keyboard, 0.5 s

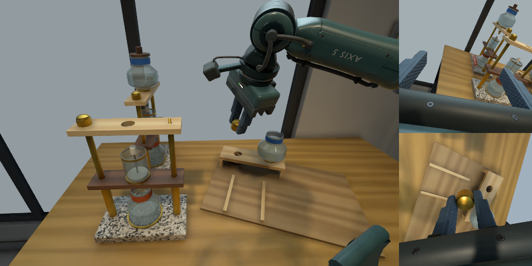R 89 195 405, -11 94 33, -34 -34 88, 26. L -416 193 106, 8 7 99, 98 -16 -7, 110. Base. Head -28 29. Camera 462, 0 48 88, 100 0 0

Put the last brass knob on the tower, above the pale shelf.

R> a39 r30 s13 k5 q19 l6 x26
